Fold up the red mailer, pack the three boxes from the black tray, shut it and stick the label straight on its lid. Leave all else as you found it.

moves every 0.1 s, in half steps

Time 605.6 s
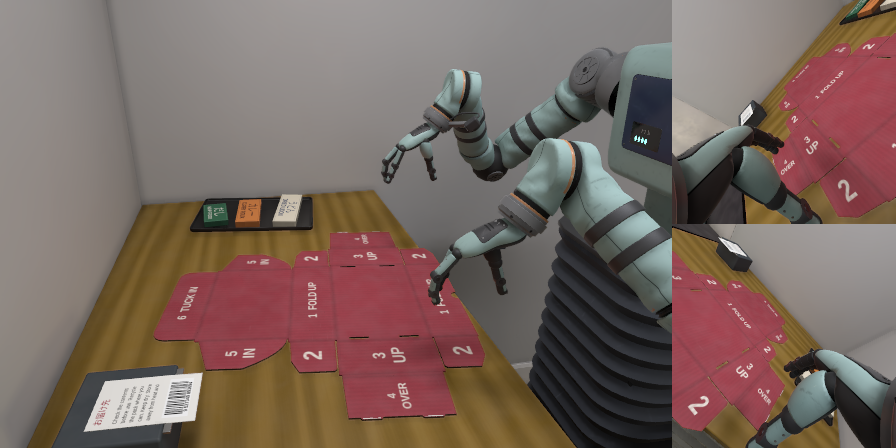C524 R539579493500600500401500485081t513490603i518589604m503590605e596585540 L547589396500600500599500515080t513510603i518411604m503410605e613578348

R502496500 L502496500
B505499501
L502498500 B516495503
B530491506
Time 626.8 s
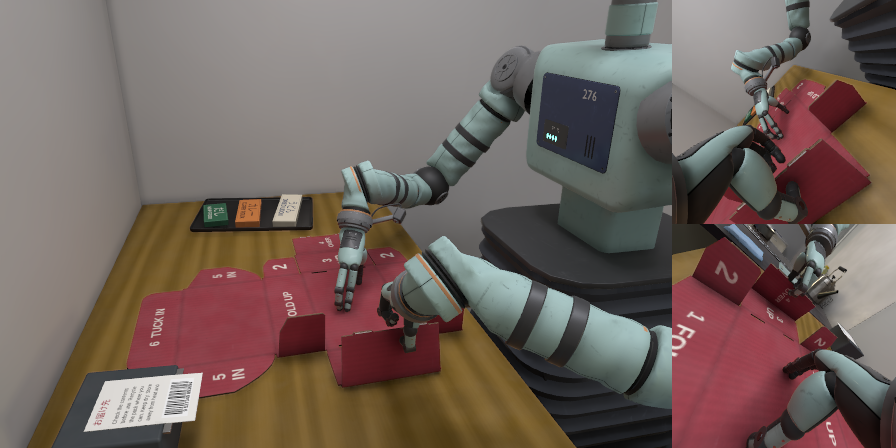C524 R508617439498600498472498404081t514493603i518586605m504586605e554593519 L522605393495599513535514407017t513484591i515445591m505464562e596576338

Rt498504500 L500496494500510500500i500505500
L500498494500506500500i500505500
L500498494i501505500
Rm501500501 L500498494i501505500
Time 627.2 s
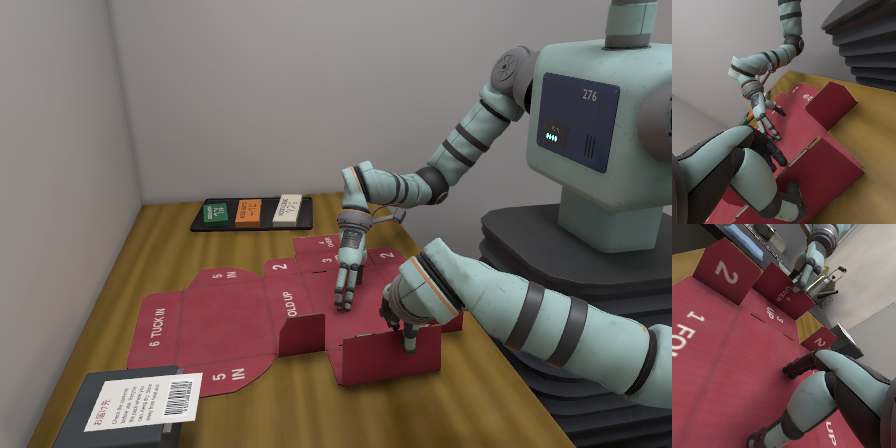C524 R508617439498600498472497404081t514493603i518586605m504587605e555593519 L522605391495599513530514406014t514484591i515451592m505464562e595575338

L500498492i501505500
L500498492i501505500
L500498492t500499500i500501500
L500498492t500493499i500504497m500500499
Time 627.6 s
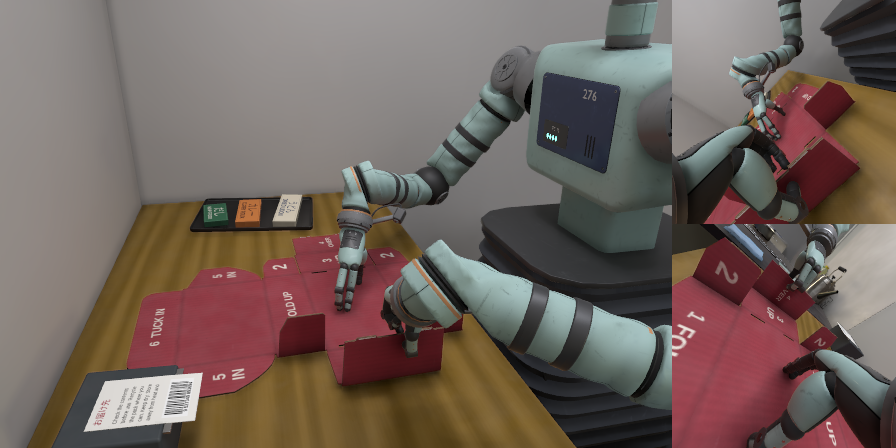C524 R508617439498600498472497404081t514493603i518586605m504587605e555593519 L523605390495599513530514406012t514484591i516456592m505464562e596574337

L500498494t501487496i502509493m500500497
Rt497504501 L500498494t501481493i503514489
L500498494m500500497
Rm501499502 L500496496498500498500t502483493i503512493m500500497
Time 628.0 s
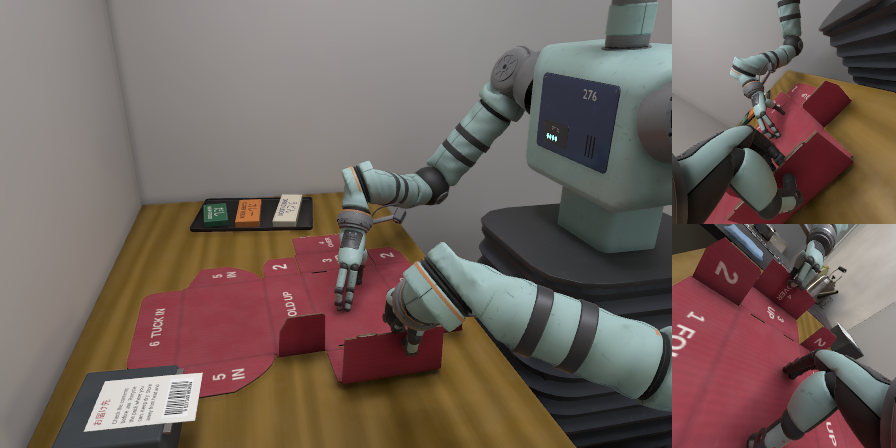C524 R508617439498600498472497404081t514492603i518586605m503586605e555593519 L523605388495599513530514406000t514475590i517462587m505463560e597574336

L500484502492500496500t502482491i503513492
L496470510484500496500t502481490i503514490m500500497
Rm501501501 L491458528476500491500t503480488m500500497
Rt497505500 L487450546468500489500i504514488
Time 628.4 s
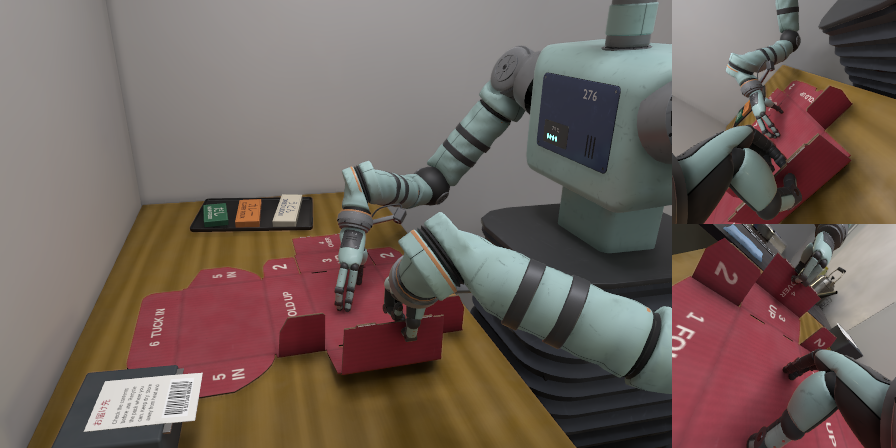C524 R508617439498600497472497404081t513492603i518586605m503586606e555593519 L523599390500600502530502405000t514474592i517463589m505463556e591568335

L484452558464500489500
L482458568464500489500i504515486m500500498e405452535
L480468575466500489500
L480480581466500489500
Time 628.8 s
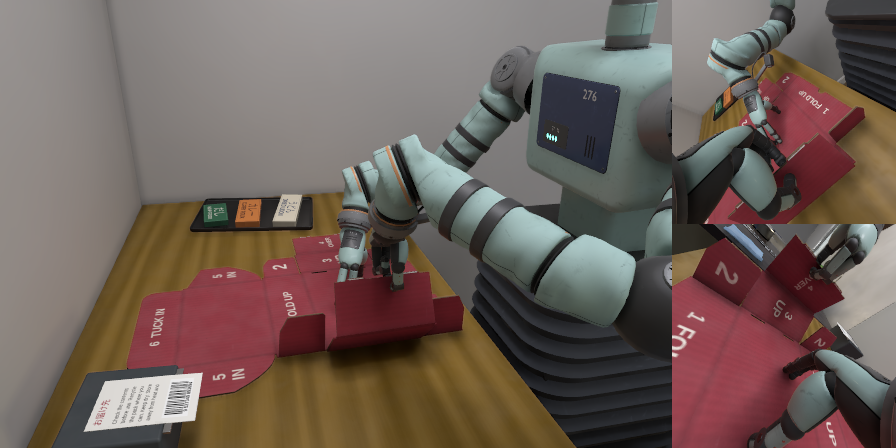C524 R508617439498600498472497404081t513493603i518586605m503587605e555593519 L520591403508596475529474408000t514474592i517462590m505463554e571557342

Rm502500501 L480490581466500489500m500499499
L482496566472500491500
L498490502500500500500
L512484446522500507500
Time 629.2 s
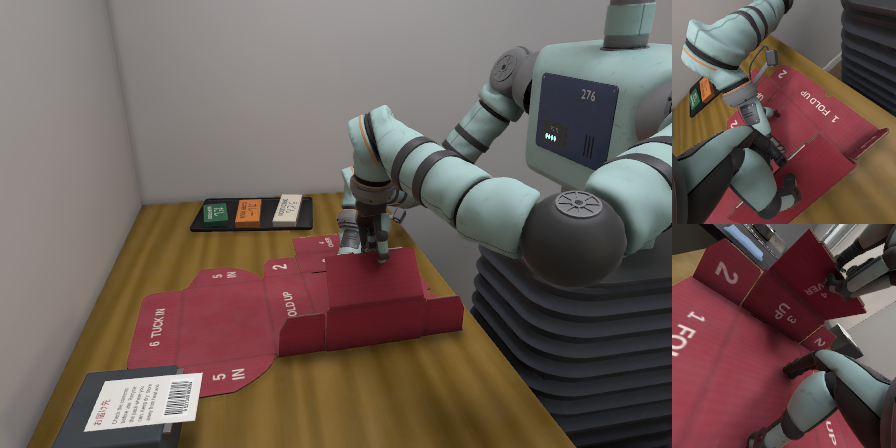C524 R508617439499600498472497404081t514493603i518586605m504587605e554593518 L517589413513590459528457414000t514474592i517462590m505462553e558549352

L511488448520500507500
Rt496504500 L505496478
Rm501499501 L500496498e506508498
hold
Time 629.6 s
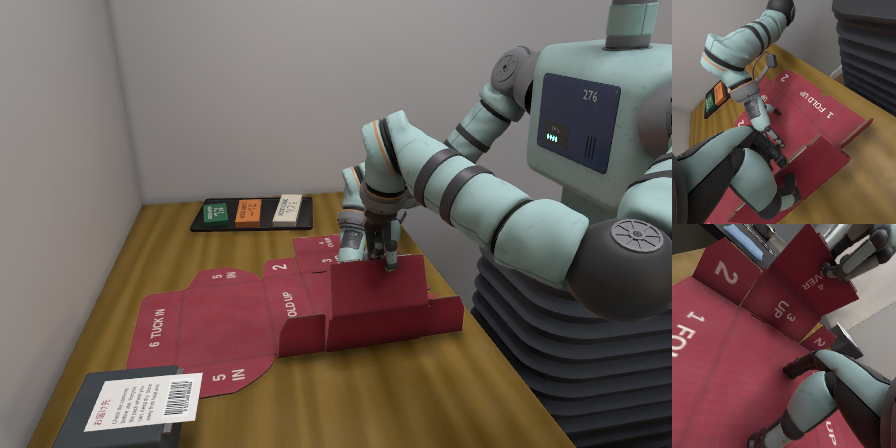C524 R508617439498600498472497404081t514493603i518586605m504587605e555593519 L519588407510594467529466411000t514474592i517463590m505462553e564552346

hold
Rt496504501
hold
Rm500498501 L500498498
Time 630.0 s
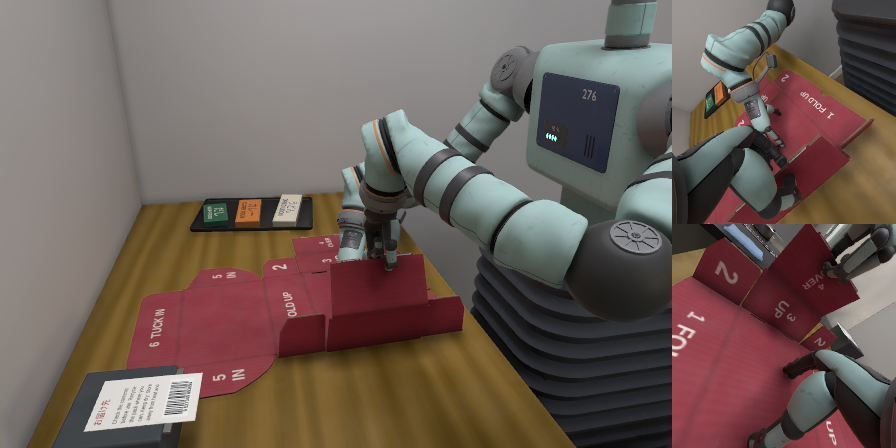C524 R508617439498600498472497404081t514493603i518586605m504587605e555593519 L519588407510594468529466411000t514474592i517463590m505462553e564552346

hold
Rt496505500
Rt496505500
hold
Lt502483489i503513488
Rm501498502 L500498500t502484491i503512490
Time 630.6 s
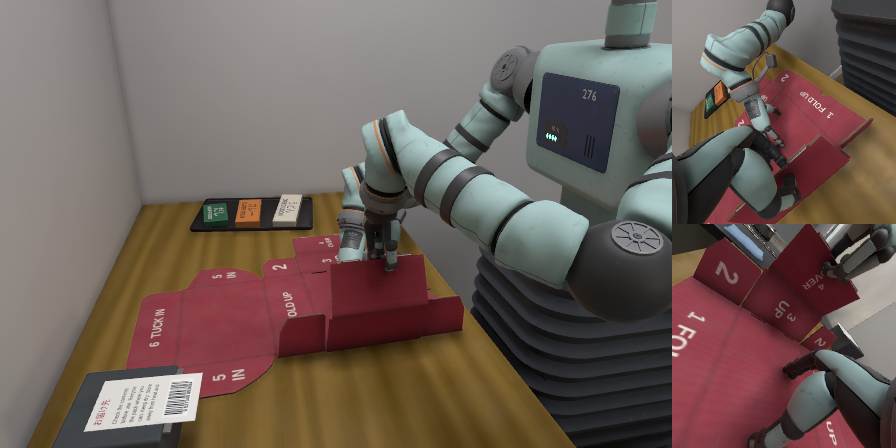C524 R508617439498600498472498404081t513493603i518586605m503587605e555593518 L519588407510594468529466411000t514474592i517462590m505462553e565552346

Lt502491501i500501506m500504509
Rm501497502 Lt500510512i498475517m499493536
Lt499529513i498455515m498469550
Rt495504500 L498500500t498535509i501454507m498448542
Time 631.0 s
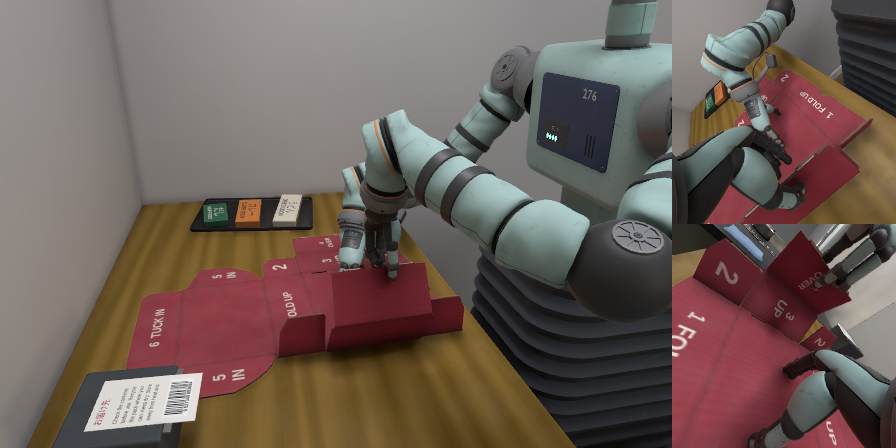C524 R508617439498600498472497404081t513493603i518586605m503587605e555593519 L519588407510594467529466411035t514489605i515432608m504451595e565552346

Li502472499m499451520
Lt500514498i503487497
Lt500507498i501495498m500488499
Rm501496501 Lt500504499
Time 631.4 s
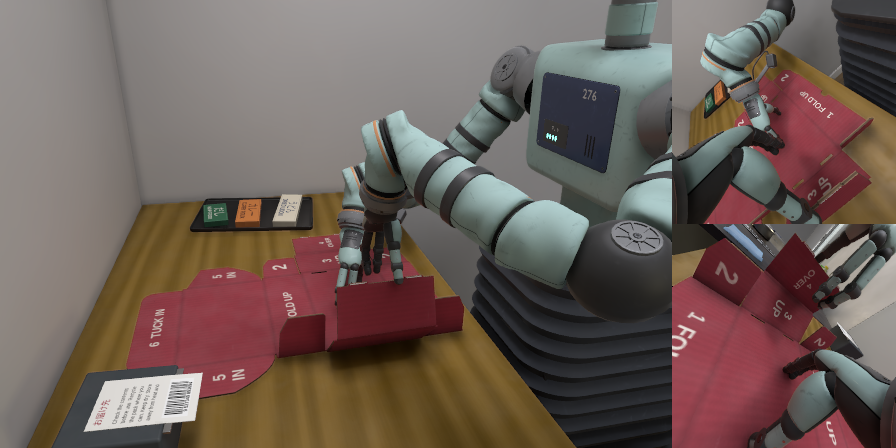C524 R508617439498600498472497404081t513493603i518586605m503587605e555593519 L519588407510594467529466411080t513510604i518412605m503411605e565552346

Rt500499502m500499500
Ri499501500m500489499 Li500499500
Rt499498501i497502499m500469491
Rt499498500i496503499m501454473
